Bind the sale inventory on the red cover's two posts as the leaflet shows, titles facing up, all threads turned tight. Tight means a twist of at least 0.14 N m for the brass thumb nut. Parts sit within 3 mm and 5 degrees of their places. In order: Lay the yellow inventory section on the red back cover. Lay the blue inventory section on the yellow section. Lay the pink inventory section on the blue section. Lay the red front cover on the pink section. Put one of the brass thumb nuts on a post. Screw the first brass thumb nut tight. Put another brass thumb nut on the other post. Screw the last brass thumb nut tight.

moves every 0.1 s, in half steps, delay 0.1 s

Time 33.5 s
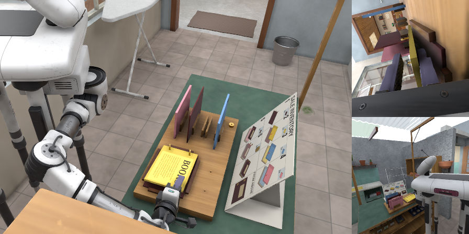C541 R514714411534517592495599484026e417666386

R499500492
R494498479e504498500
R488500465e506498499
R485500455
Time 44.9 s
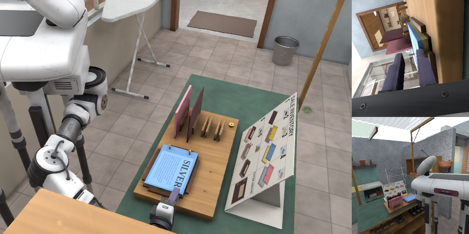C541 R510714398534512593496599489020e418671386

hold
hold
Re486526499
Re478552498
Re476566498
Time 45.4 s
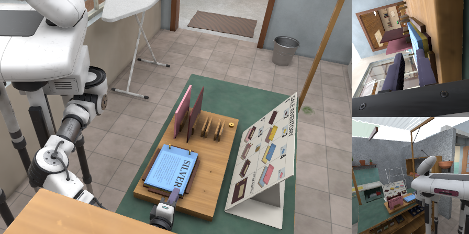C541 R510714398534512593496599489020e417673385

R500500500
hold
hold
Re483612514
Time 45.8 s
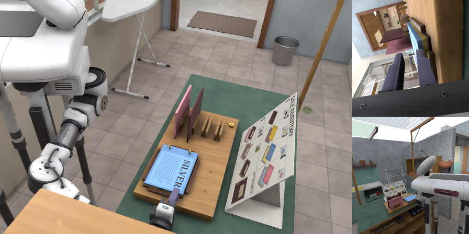C541 R510714398534512593496599489020e414681386

Re483614514
R500494500498498496514
R500482502497498488500
R499466510494500477500
R498450522490500463500
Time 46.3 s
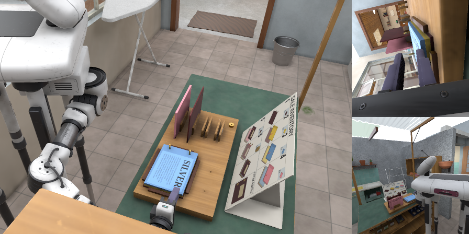C541 R510712398533512594500599487020e414681386

R496440541487498449500
R492440559486496441500e454642525
R489446573485496437500e477730547
R486452580485498431500
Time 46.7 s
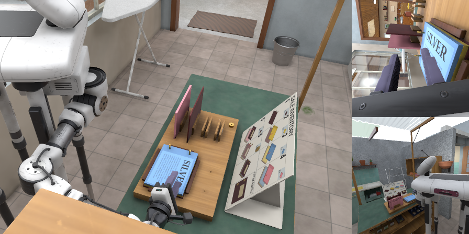C541 R509701407535509593531593479034e406688387

R483458590483498429500e497636549
R482470596483496433500e507604546
R484486596485494435500e522612556
R482496598485494435500e525608564
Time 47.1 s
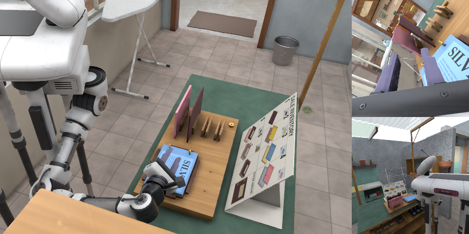C541 R507693424536504593570565470034e405721397

R484500602486496439500
R486502602486496443500
R494502599487496449500
R505502592490496459500
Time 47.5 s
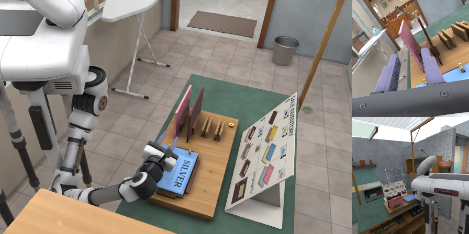C541 R504692445534500594591525467034e410741410

R510502577493498471500
R512502555496498482500
R509502531497498490500
R503502514500500496500
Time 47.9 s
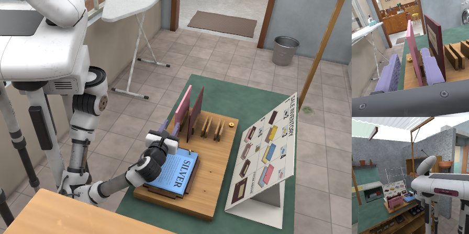C541 R506693462532498595595501468034e415748417

hold
R500500498
hold
R502500504
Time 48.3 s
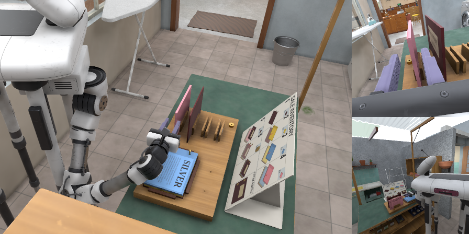C541 R506693463532498595595499468034e416749417

R505498512e501496494
R509498525500500502490
R514498541
R518498554
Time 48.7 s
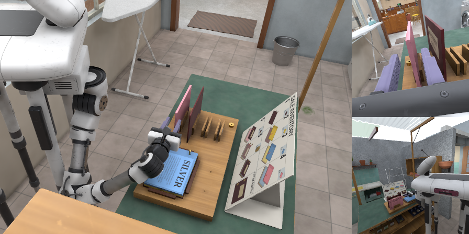C541 R507693466532498595595500468034e416748416

R520498558
R517500550
R512500535
R506500521
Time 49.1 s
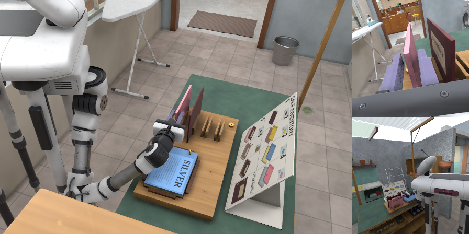C541 R511692477532498595595500468024e421749416

hold
hold
R500500500500500500476
hold
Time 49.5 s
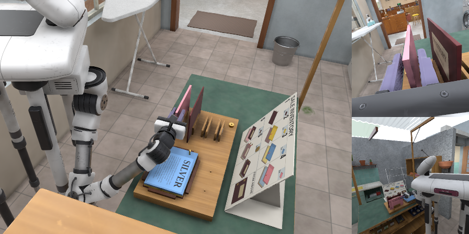C541 R512692480532498595595500468024e422749417

hold
hold
hold
hold
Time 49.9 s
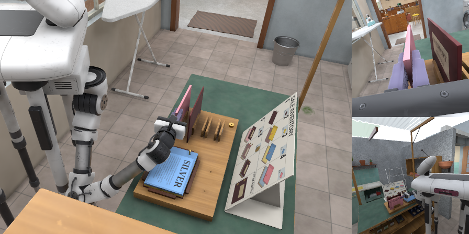C541 R512692480532498595595500468008e422749417

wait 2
R499490494
R497478488
R494460479
R491448467
R485446449
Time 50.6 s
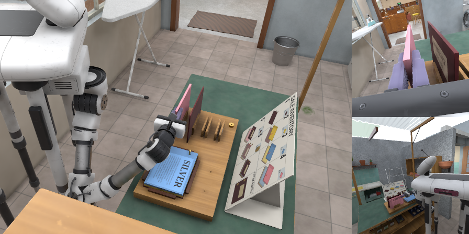C541 R511688477532499595595500468008e423746413

R479456434
R471472413
R465484395502500500500e463488492
R462492383e461486492
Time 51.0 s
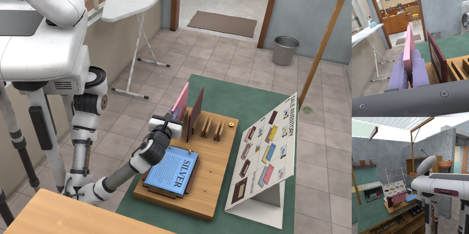C541 R507679464532499595595500468008e421741408

R462496381e467484491
R466498385502500502500e473482489
R471500392503500508500e476476484
R485504411506500523500
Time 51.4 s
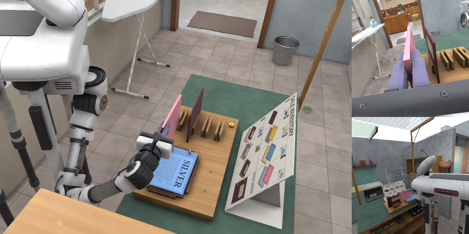C541 R499678440532498595595501468008e414737406

R501510430512502537500
R515516450515502551500
R522520462516502559500
R527526467517502563500
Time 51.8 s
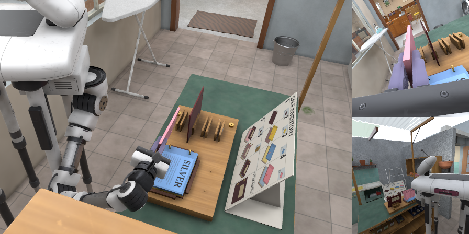C541 R498680424533499594591526468008e410731402

R527532465517504563500e488460479
R527536467519504562500e488460481
R527540469519504562500
R528546475517504563500
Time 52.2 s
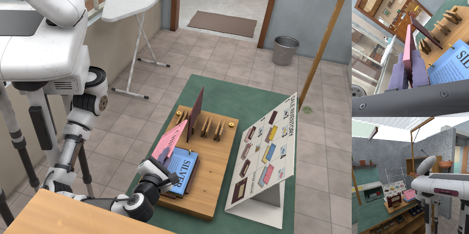C541 R503686417534502594570567473008e408722397

R530552477517504563500
R530554481517504563500
R531556485516504561500
R527552489516502555500
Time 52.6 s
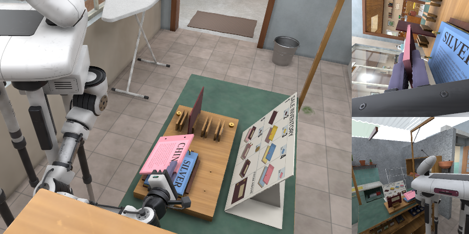C541 R509697412535505594532593483008e409716394

R523546492513502545500
R516532494509502529500
R508518497504502516500
R502506500503500506500
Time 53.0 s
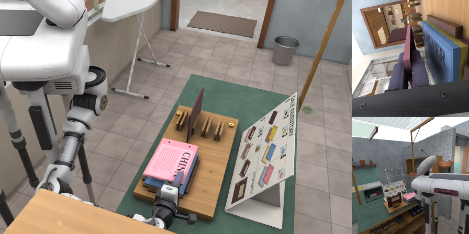C541 R514707410534507594501600492008e412713392

R500502500
hold
hold
R500500500
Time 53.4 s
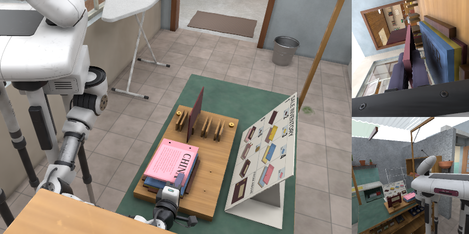C541 R514708410534508594498600493008e412713392

R500504500502500500500
R500508500
R500510500504502502500
R500512500
R500514500
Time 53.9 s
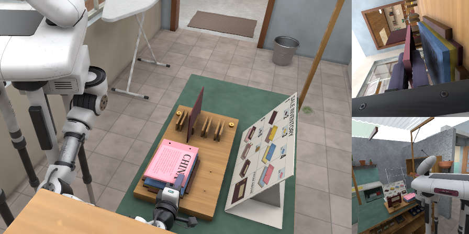C541 R514709410534506594498600494008e412714393

R500510500
R500506500
hold
hold
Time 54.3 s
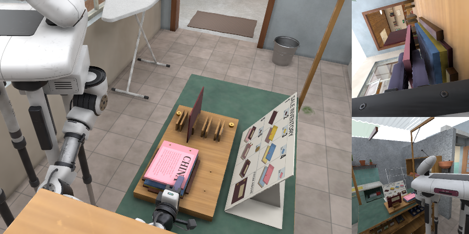C541 R514711410534506594497600494008e412715393

hold
R500500500500500500500e498492496
R500500500498500500500
R500500500496500500500
R500502500494500503511
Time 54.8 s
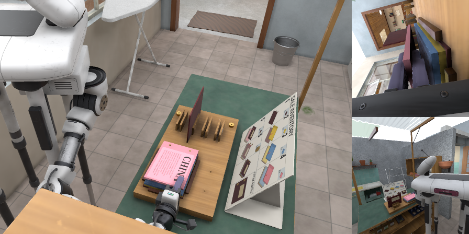C541 R514712410534507594498600493008e412714392

R500502500494500503500
hold
R500500500498500500500
hold
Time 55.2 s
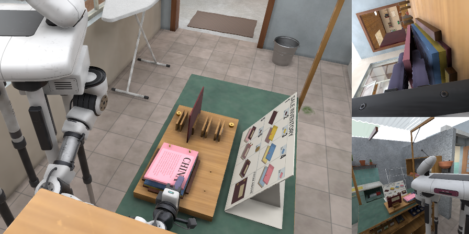C541 R514712410534511593496599489008e411712392

R498500496
R497500490
R494500479
R489500467
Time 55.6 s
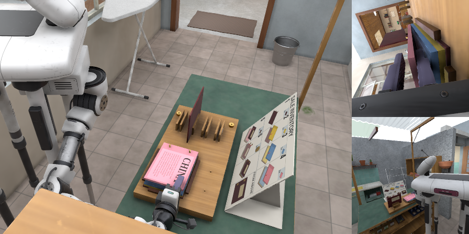C541 R514712409534512593496599489019e411712392

R486500457
R485498455
R488498463
R491498475
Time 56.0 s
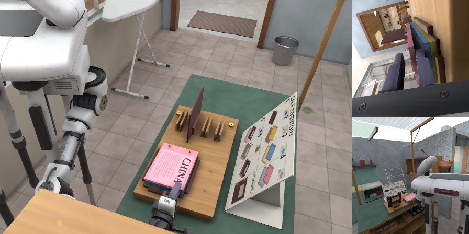C541 R511712402534512593496599489019e412711391

R497500486
hold
hold
hold
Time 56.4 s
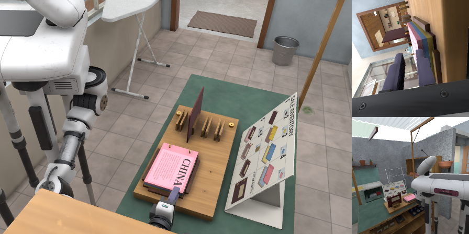C541 R510712398534512593496599489019e413710391

R498484502497500490515
R499466508496500478500
R500448522490498461500
R504438540486496445500
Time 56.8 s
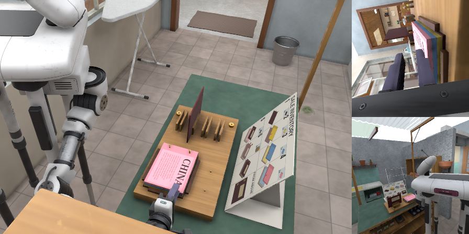C541 R510707399535510593507599487021e412710391

R508438559483496433500
R508446576483496429500
R509458586482496427500e502552524
R509466592482496427500
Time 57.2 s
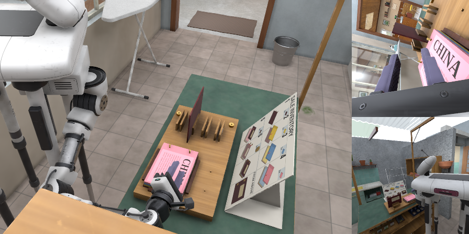C541 R511695412536506593551582475034e412717394

R510478597483496429500
R508486602483496429500
R509494604483496429500
R511496605483496433500e532560539
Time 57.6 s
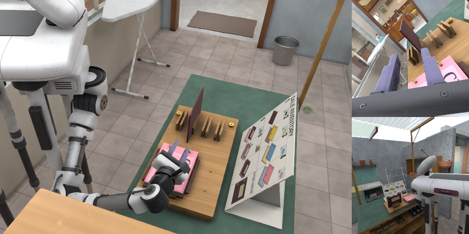C541 R514691433535501594585542468034e415730400

R517498603486496445500e534546533
R520500594490496457500e535536529
R518502575493498471500e528526521
R513502549496500484500
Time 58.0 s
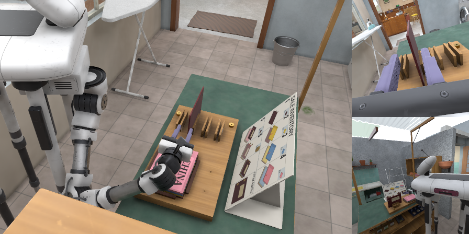C541 R518691454532498595595505468034e422740407

R506502523499500494500
R503500508
hold
hold
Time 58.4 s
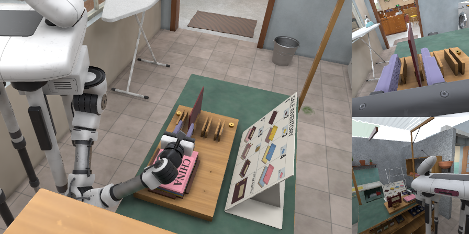C541 R519691458533497594594499467034e425742409

R505504512
R510504523500498502490
R516506543
R524508560
R506504501500500500500 B500500500
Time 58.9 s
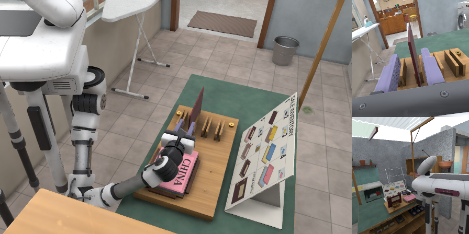C541 R519690460533498594594499467034e426742409

hold
hold
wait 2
R504502500500500500500
Re493490491
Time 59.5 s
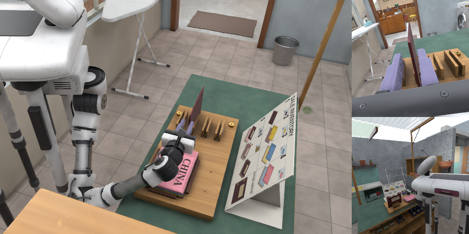C541 R519690460534498594594498466024e425742409

Re488484485
Re486482485
R498500500
hold
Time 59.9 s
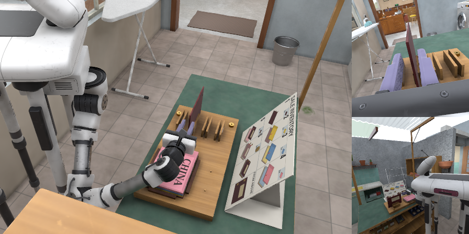C541 R520690459533498594594498467024e424740406

hold
hold
hold
Re486476481
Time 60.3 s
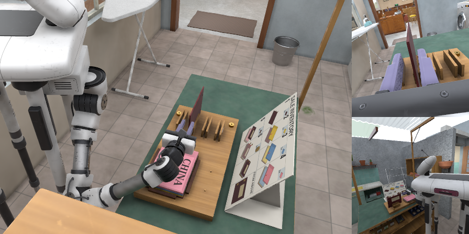C541 R520690459534498594594498466024e423739406

Re472448461
Re465430451
Re467426455
Re472422459
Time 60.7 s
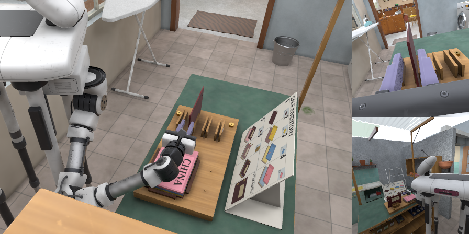C541 R520690459534498594594498466024e419731400

Re476420462
Re478420466
Re485422471
Re489420475
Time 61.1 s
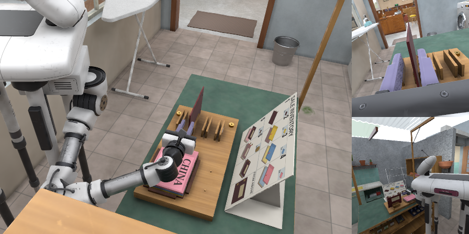C541 R520690459533498594594498467024e413714392

Re490416477
Re492414481
R500500500502500500500e499420486
Re501428490
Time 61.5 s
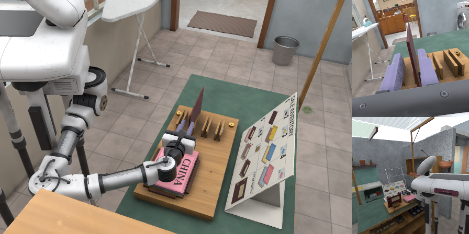C541 R520690459533498594594498467024e411697387

hold
R500500498
hold
R500500500
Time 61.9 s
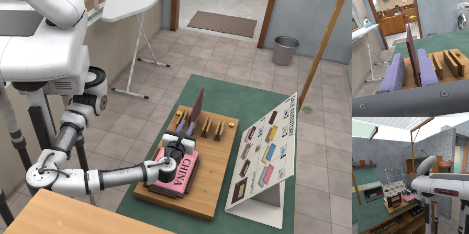C541 R520690459533497594594498467024e412688386

hold
R500500504
R503502512500500502500
R507502525
R512504541498498502500
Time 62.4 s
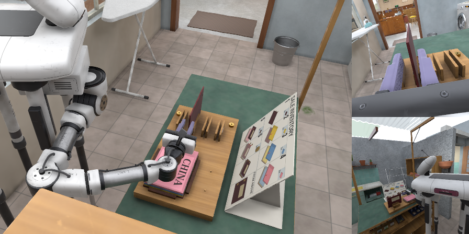C541 R520691461533498594594499467024e412688386

R515504551
R518502554
R515500549
R512500535e524496498
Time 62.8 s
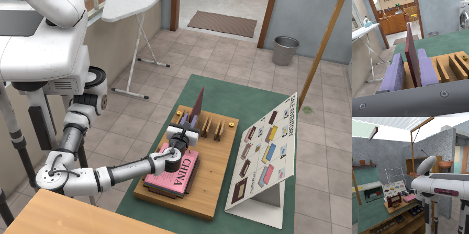C541 R524691471532498595595499468024e419689385

R506500521
hold
hold
hold
